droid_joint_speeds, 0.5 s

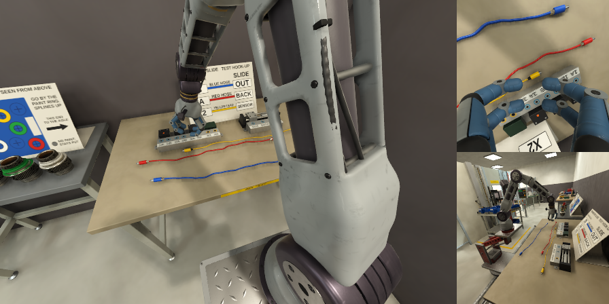R joints -14 27 104 15 44 -63, 813 177 136, 5 20 -98, 40 89 20, 26, tips 18 -21 131, 18 21 130, -18 21 130, -18 -21 131. Torso joints 420. Base. Head -17 46. Camera 284 166 532, 67 -21 -72, -30 -95 0

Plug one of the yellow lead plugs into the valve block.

[-0.15, 0.31, -0.25, -0.38, 0.02, -0.21, 0.79, 0.000, 0.000, 0.000, 0.000, 0.000, 0.000, 0.000, 0.000, 0.000, 0.000, 0.000, 0.000, 0.000, 0.000, 0.000, 0.000, 0.00, 0.00]
